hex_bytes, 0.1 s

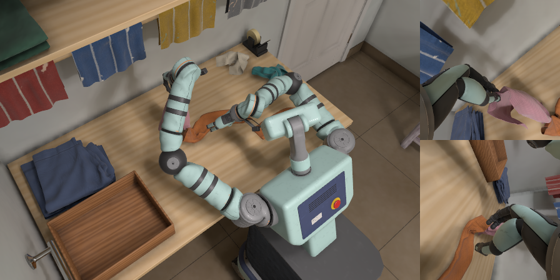R 50 1107 814, -18 88 43, -93 0 -38, 43, tips 12 11 104, 18 68 105, 3 67 105. L -123 971 878, -1 100 1, 70 2 -71, 0, tips 13 -30 105, 18 -41 105, 3 -39 106. Base. Camera 2052, 1 83 56, 100 -2 0

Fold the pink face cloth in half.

800800800800800800750800800800800800800800800800800800800800800800FFF800800800800800800800800800800800800
